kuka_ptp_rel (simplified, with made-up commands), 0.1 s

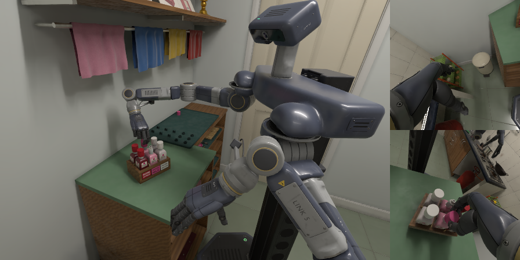R joints 35 85 -88 41 119 -102 -111, 541 -256 173, 0 0 -100, -51 86 0, 24, tips 15 27 124, 23 65 125, 6 66 125, -10 43 56, -22 42 51. L joints 101 62 -55 144 78 -102 28, 293 293 264, 0 0 -100, -100 0 0, 96, tips 15 12 123, 21 -106 124, 4 -106 125, -13 -107 122, -28 -104 102. Torso joints 582. Base. Camera 336 617 678, -5 -89 -45, -100 4 4

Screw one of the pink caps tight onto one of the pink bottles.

R: PTP_REL {A1 -0.11, A2 -0.21, A3 -0.02, A4 -0.17, A5 -0.14, A6 0.12, A7 -0.15}
R: GRIP(8.7)
L: PTP_REL {A1 -0.07, A2 0.02, A3 -0.05, A4 -0.03, A5 -0.07, A6 0.01, A7 0.03}
